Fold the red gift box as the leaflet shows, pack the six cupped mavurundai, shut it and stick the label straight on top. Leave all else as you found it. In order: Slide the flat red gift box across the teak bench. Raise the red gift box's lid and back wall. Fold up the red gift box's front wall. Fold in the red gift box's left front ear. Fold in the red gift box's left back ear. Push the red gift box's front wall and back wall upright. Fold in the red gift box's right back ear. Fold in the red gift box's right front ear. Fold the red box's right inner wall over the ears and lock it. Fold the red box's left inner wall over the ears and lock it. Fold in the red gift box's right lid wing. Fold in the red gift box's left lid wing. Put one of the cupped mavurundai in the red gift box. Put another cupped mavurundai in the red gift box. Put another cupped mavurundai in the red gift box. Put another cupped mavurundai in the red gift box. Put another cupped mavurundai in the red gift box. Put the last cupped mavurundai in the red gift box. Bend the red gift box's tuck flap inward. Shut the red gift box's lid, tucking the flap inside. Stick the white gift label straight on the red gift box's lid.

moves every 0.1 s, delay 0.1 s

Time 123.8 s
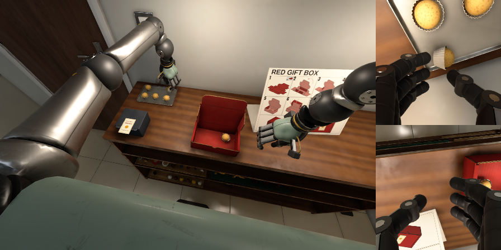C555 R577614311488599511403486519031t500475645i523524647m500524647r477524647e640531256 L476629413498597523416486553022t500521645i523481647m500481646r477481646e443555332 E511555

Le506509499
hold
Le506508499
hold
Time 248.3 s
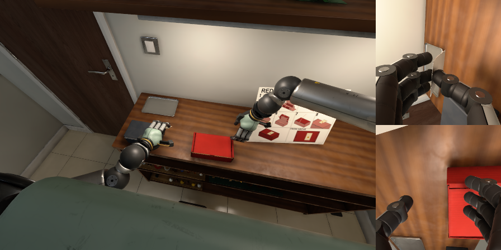C555 R562646345478597512486509401069t500456645i523543647m500543647r477542647e625555283 L478636340526557578490582443000t500501641i523483647m500489644r477483647e387610257 E511555

L548500493495500500500e579555505
L547502487e582544500
L545504484499500501500
L548505484e581525478
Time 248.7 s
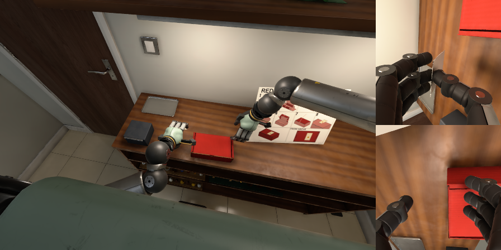C555 R562646345478597512486509401069t500456645i523543647m500543647r477542647e625555283 L499637336526561575490579439000t500501641i523483647m500489644r477483647e420629257 E511555

L552506484e581517460
L553506483e576507453
L552505483e558500474
L553505482e546497491
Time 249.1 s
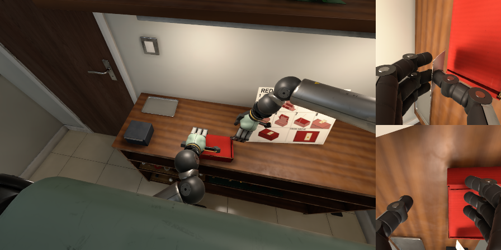C555 R562646345478597512486509401069t500456645i523543647m500543647r477542647e624555283 L522640329526562574490578439000t500501641i523483647m500489644r477483647e451633242 E511555

L543504486
L523502493
hold
hold
